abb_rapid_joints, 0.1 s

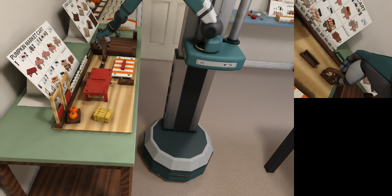R joints 105 41 103 -2 -21, -100 -587 906, -22 0 -97, 2 -100 -1, 26, tips 15 27 124, 21 67 125, 4 67 126. Torso joints 657. Base. Camera 1096 -311 1501, -77 2 -63, -4 100 8
MoveAbsJ [105.5,40.5,102.6,-1.6,-21.0], vmax, fine, tool0;
g_MoveTo 25.6;
Set_thumb [15.1,26.5,124.5];
Set_index [20.6,67.0,125.3];
Set_middle [4.4,67.2,125.8];
Set_torso [657.4];
Set_base [0.0,0.0,0.0];

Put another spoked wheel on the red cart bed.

MoveAbsJ [105.4,41.4,102.6,-2.6,-21.0], vmax, fine, tool0;
Set_thumb [15.1,26.6,124.5];
Set_index [20.6,67.4,125.4];
Set_middle [4.5,67.0,125.8];
